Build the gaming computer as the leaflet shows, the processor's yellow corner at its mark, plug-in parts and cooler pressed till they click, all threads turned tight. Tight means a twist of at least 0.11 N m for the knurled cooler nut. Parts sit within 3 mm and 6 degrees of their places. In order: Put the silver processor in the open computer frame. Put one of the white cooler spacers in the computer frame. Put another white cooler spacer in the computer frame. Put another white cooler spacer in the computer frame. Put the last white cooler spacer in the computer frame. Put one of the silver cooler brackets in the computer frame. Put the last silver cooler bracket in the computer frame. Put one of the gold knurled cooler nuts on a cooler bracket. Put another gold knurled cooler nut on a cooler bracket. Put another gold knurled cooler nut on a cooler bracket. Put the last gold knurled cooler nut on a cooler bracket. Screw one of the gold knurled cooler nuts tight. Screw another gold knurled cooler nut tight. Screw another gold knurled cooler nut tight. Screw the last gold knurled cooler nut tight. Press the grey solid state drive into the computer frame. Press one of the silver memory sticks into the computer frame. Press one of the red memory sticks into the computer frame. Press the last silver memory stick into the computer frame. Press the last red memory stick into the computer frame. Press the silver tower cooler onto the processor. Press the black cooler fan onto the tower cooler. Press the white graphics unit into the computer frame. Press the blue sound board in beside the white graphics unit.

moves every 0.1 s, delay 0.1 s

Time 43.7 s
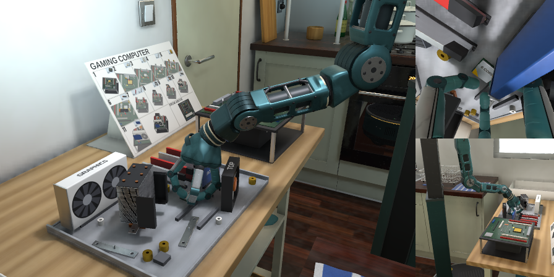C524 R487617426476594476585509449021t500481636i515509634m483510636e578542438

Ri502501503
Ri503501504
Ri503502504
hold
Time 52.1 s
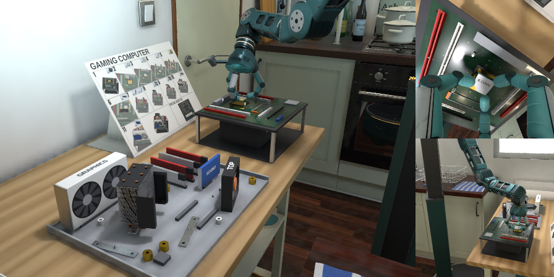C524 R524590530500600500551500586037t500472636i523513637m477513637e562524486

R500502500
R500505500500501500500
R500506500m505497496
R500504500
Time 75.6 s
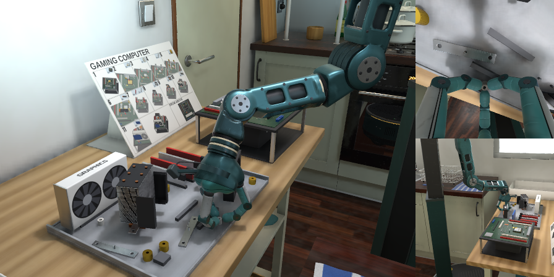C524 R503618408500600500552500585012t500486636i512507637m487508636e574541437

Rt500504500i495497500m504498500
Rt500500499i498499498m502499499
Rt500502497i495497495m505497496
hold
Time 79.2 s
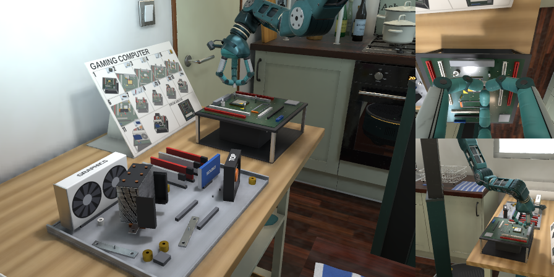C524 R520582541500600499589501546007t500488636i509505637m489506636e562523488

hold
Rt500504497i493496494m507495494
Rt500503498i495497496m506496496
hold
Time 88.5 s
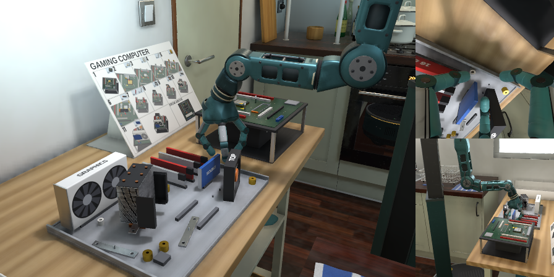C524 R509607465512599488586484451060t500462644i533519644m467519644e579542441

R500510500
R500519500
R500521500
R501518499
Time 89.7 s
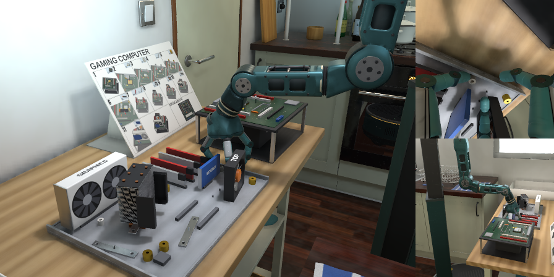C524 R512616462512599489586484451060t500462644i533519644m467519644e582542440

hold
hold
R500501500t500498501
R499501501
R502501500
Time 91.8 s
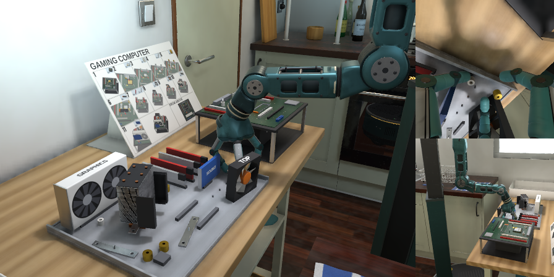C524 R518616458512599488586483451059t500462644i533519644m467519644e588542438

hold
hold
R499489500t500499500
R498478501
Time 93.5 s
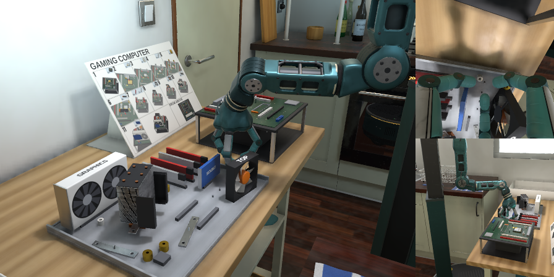C524 R514609460504600496563494423032t500474637i520512636m480512637e588542438

R494499498504515503500t500504500
Ri499500500m501500500
R498500500501503500500t500503498i497499498m503498498
Rt500502500i499500500m501500500
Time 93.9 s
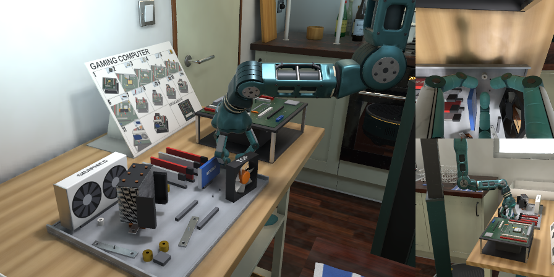C524 R512609459500600500549500413024t500478637i517510637m483510637e586542439

Rt500501499i498499499m502499499
R500502500t500501501i500500501m499500501
R500511500t500501499i498499499m502499499
R500521500t500502500i501500500m499500500
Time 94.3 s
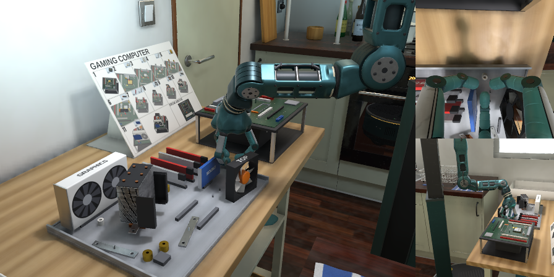C524 R512609459500600500548500412021t500480636i516509636m484509636e586542439

R500521500t500501500i501500500
R499516500
R500508500
hold
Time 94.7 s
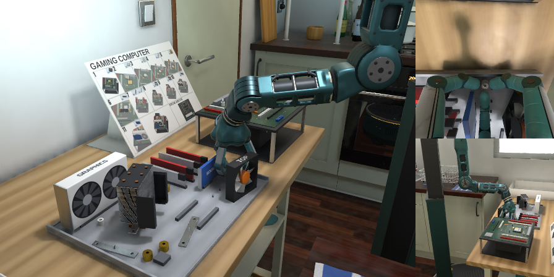C524 R512617459500600500548500412021t500481636i516509636m484509636e584542439

hold
R500500500
Rt500503500i498499500m502499500
Rt500505500i496498500m504498500
hold
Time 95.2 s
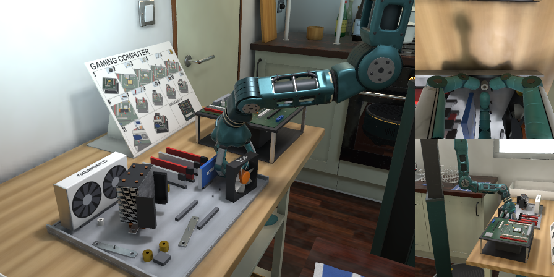C524 R512617459500600500548500412020t500482636i516509636m484509636e584542439

Rt500504500i496498500m504498500
Rt500504500i496498500m504498500
Rt500504500i496498500m504498500
Rt500504500i496498500m504498500
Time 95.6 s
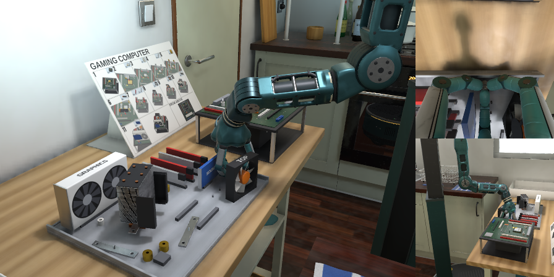C524 R512617459500600500548500412009t500487636i511507636m488507636e584542439

Rt500501499i498499498m502499498
Rt500502497i496498496m504498496
hold
Rt500502498
Ri495497497m505497497
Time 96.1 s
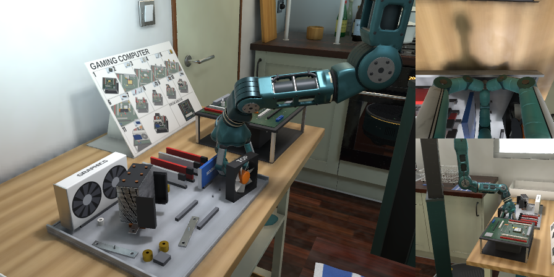C524 R512617459500600500548500412008t500488636i511506636m490506636e584542439

Rt500503498
R500498500i494496496m506497496
R500488500500501500500t500504497i493496495m507496495
R501474500500503501500t500505497
R504459503500509501500i492495494m508496494
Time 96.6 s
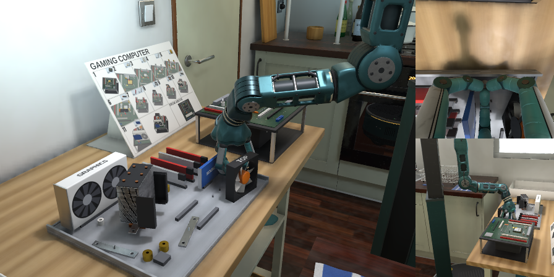C524 R512615459500600500548500412007t500488636i511506636m490506636e584542439

R507450509500517501500
R508450521500525501500
R509457534501530501500
R509466545501534500500
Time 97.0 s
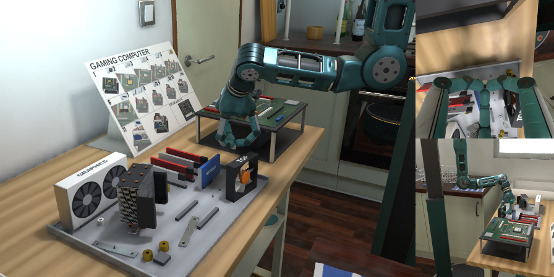C524 R515597463498600501527501404007t500488636i511506636m490506636e586542439

R510475552500536500500
R511481555500537501500
R512483555500538501500
R512483556501537501500
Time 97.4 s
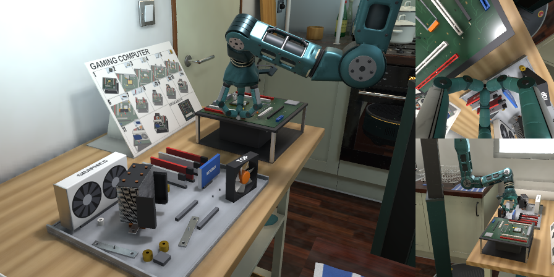C524 R519585483497600502478501402007t500488636i511506636m490506636e577542442

R512484557501535501500
R513487557499532499500
R512493553498528498500
R508508535498519497500
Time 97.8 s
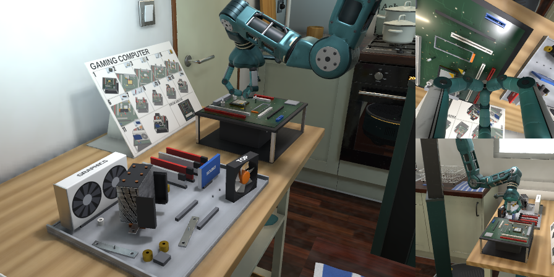C524 R524579506496600503434499425007t500488636i511506636m490506636e566539453

R503520515498510497500
R501517503499504498500
R500506499
hold
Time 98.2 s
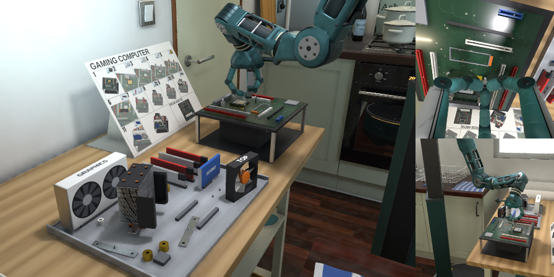C524 R527584516500600499421500439007t500488636i511506636m490506636e561536461

hold
R499504501
R498508502
R498509501
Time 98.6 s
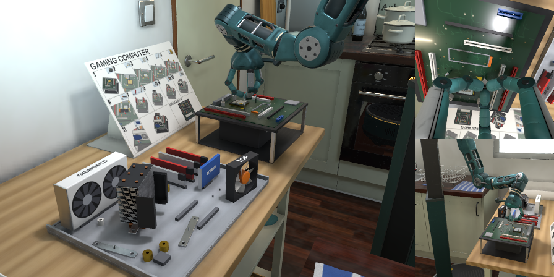C524 R526585515500600500421500439007t500488636i511506636m490506636e561536461

R499508500
hold
R500502500
hold
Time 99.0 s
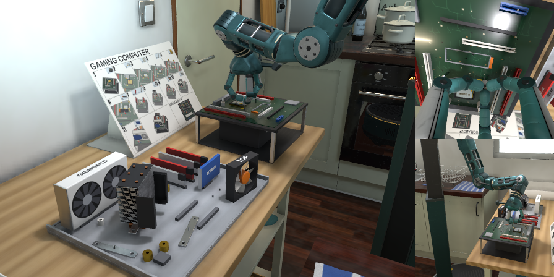C524 R526588516500600500421500439007t500488636i511506636m490506636e560536461

hold
R500506500
R500511500
R500511500
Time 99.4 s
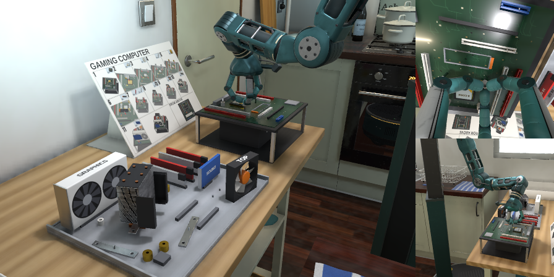C524 R526590516500600500421500439007t500488636i511506636m490506636e561536461

R500508500
hold
R500501500
hold
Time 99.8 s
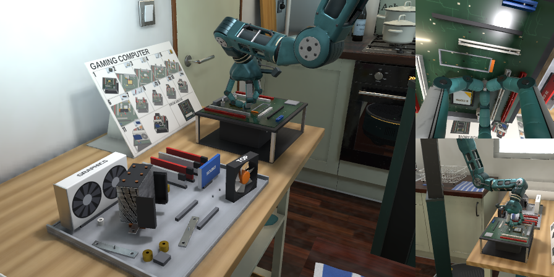C524 R526592516500600500421500439007t500488636i511506636m490506636e561536461

hold
Rt500503498i496497497m504498498
Rt500500499i499500500m501500500
Rt500499500i501500500m499500500
Rt500498500i502501500m498501500
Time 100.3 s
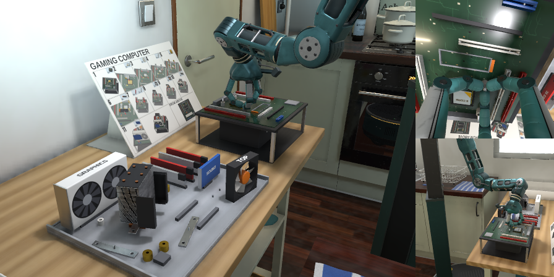C524 R526592516500600500421500439007t500488636i511506636m490506636e561536461

Rt500497500i503502500m497502500
Rt500495500i504502500m496502500
hold
Rm498501500
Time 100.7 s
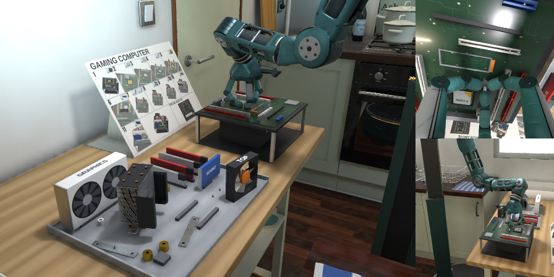C524 R526592516500600500421500439014t500485636i513508636m487507636e561536461

Ri501501501
Rt500500501
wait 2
R500494500
R500484500
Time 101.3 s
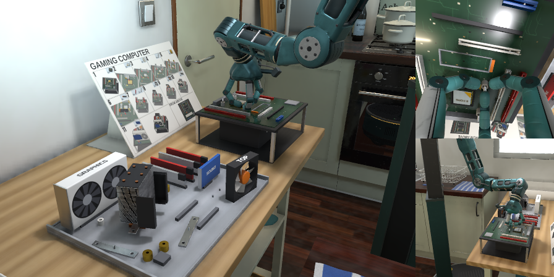C524 R526592516500600500421500439018t500482637i515509637m485509636e561536461

R500481500
R500489500
hold
hold
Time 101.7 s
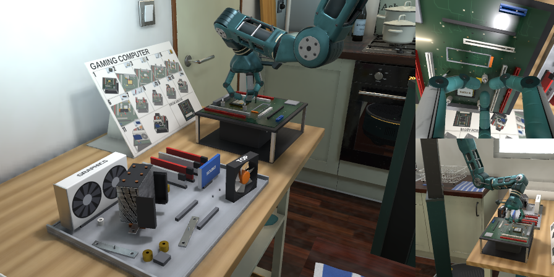C524 R526586516500600500421500439018t500482637i515509637m485509636e561536461

R496484496501497501500t500497500i502501500m497502501
R490470490501492502500t500492500i507504500m492504501
R477472474502485503500t500486501i512507500m488507500
R466484459502480503500t500485504i515508506m486508506
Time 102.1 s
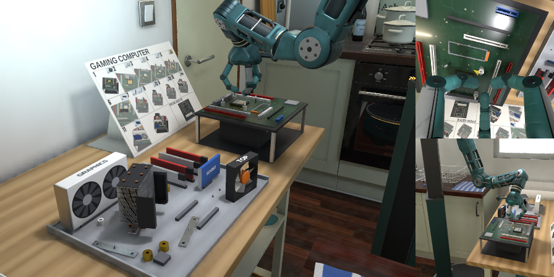C524 R523579513498600501425499433028t500477637i519511637m481511637e560536460

R459491449501475502500t500485511i516509514m484509514
R458494447500472502500t500484514i512507513m488507513
R458494447500469502500t500483510i515509509m485509509
R459494448499466502500t500482505i515509504m485509504
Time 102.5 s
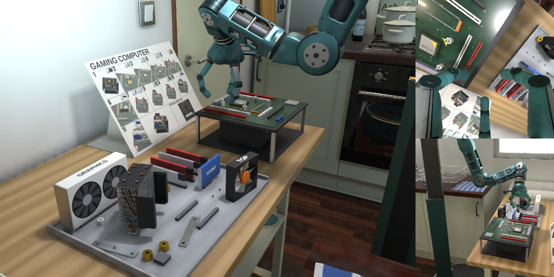C524 R506575492494600502455499411070t500456650i537522650m463522650e559537451

R459494447499464502500t500484501i516509502m484509502
R459494447499462502500i510506500
R459495447500461502500t500495500
R459495447500460503500t500498500
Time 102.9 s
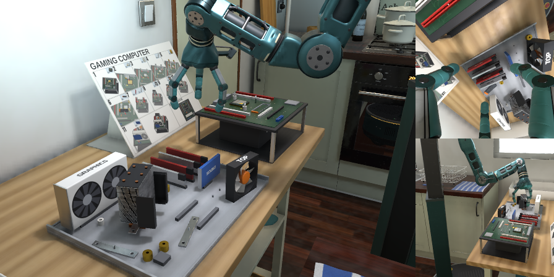C524 R489572470493600498506499400107t500438653i554531653m446531653e556537445

R459495447500459504500
R458494447500460504500
R459495447500461504500
R459495447500462504500
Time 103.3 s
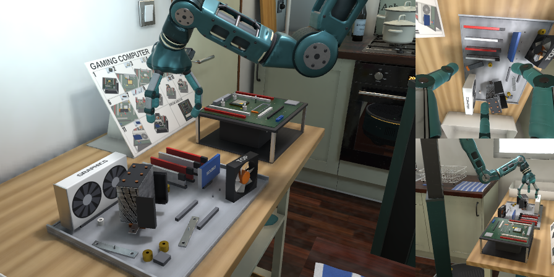C524 R472570448491599495560501420110t500437653i555532652m445532653e551535439

R459495447500464505500
R458494447500466505500
R458494448501468505500
R458494448501471505500
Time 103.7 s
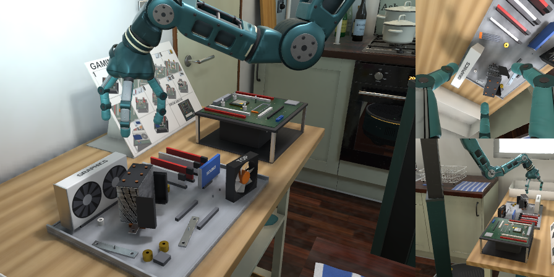C524 R454568426490599491591506460110t500437653i555532652m445532653e541530434

R458494447500475504500
R460494449500479504500
R466495457499485503500
R474497468499490502500
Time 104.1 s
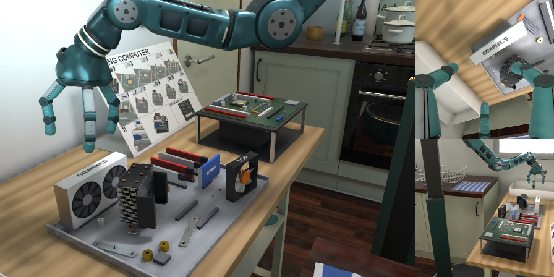C524 R438566404489599489599511494110t500437653i555532652m445532653e527519426

R485498483
hold
R500499501
hold
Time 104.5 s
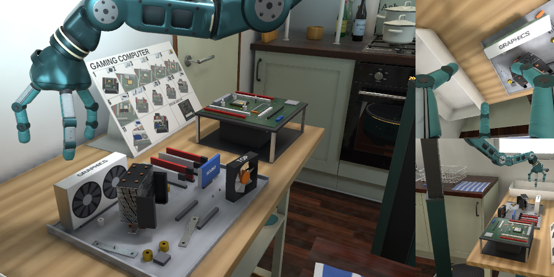C524 R432565398488599488599512500110t500437653i555532652m445532653e520510422

R500501501
R500504501e500504501
R500510500e500510500
R500516500e500517500
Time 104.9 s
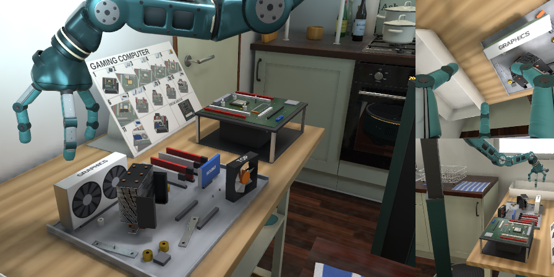C524 R432566398488599488599512499110t500437653i555532652m445532653e521511422

R500522500e500521500
R499526500e500522500
R499527500e500522500
R500524500e500523500
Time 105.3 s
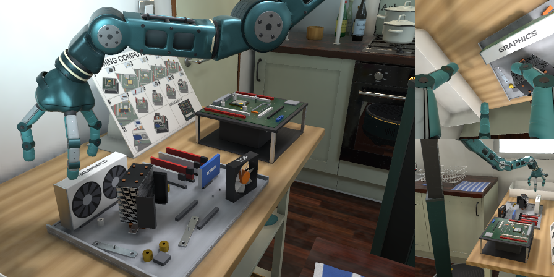C524 R432576398488599487599512499110t500437653i555532652m445532653e520519422

R500524500e501523500
R500523500e501523500
R500521501e500523500
R500522501e501523500
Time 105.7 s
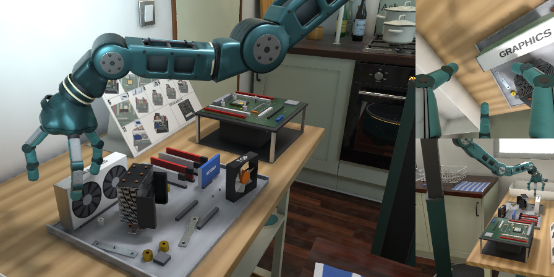C524 R432586398488598488599512499110t500437653i555532652m445532653e520529422

R500523500e501523500
R500523500e500523500
R500522500e500523500
R500522500e501523500
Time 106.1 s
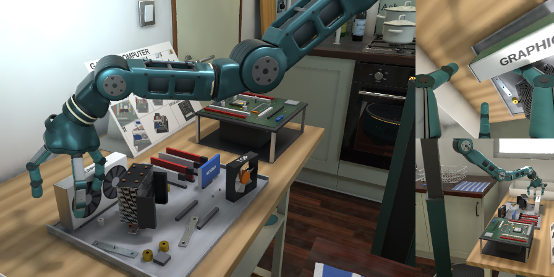C524 R432595398488598488599512499110t500437653i555532652m445532653e520538422

R500519500e501523500
R500514500e501520500
hold
hold
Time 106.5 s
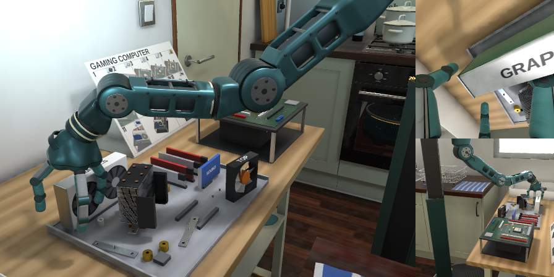C524 R432603398488598488599512499110t500437653i555532652m445532653e520548422

hold
hold
hold
R500510500
R500519500
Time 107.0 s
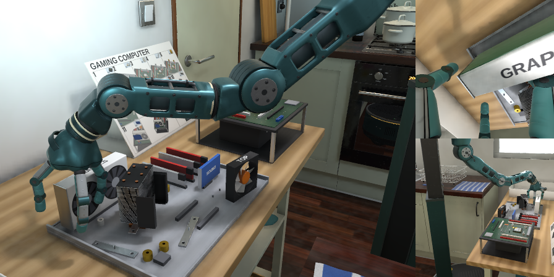C524 R432602398488598488599512499110t500437653i555532652m445532653e520548422

R500522500
R500518499
R502511495
R502504492
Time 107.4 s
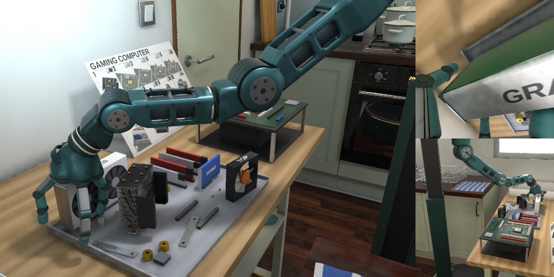C524 R432610398488599488599512499110t500437653i555532652m445532653e520547422

R503501490
R502500490
R502500494
hold
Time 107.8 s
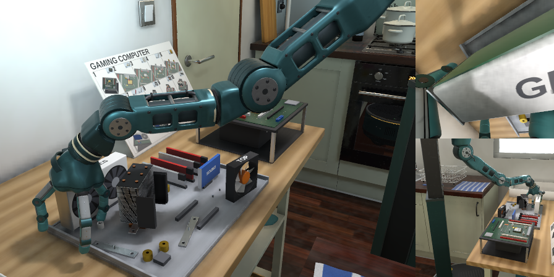C524 R433611394488599488599512499110t500437653i555532652m445532653e520547420

hold
hold
R499500501
R499500502
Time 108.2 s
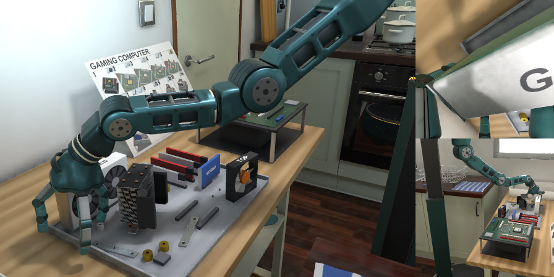C524 R433611394488598488599512499110t500437653i555532652m445532653e520547420

R500500498
R502500493
R503500490
R503499490
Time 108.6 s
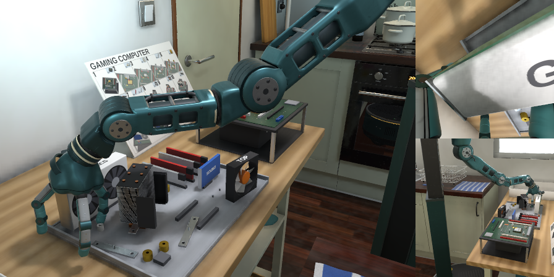C524 R434611392488598487599512499110t500437653i555532652m445532653e520547419

R502500493
hold
hold
hold
hold
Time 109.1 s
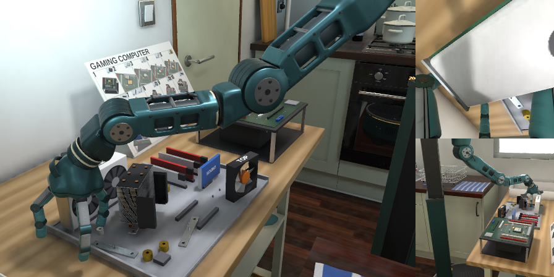C524 R434611390488598488599512499110t500437653i555532652m445532653e521547418

R500500502
hold
R500500498
R501499493
R502499490
